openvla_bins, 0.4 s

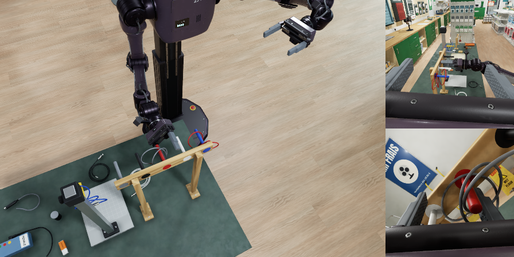R -85 91 1059, 44 79 -42, -67 60 43, 70. L 301 -301 997, -82 51 -26, -56 -67 49, 110. Base. Camera 2174, 5 -50 -87

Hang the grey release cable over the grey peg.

133 137 123 128 128 128 162 128 128 128 128 128 128 255 128 128 128
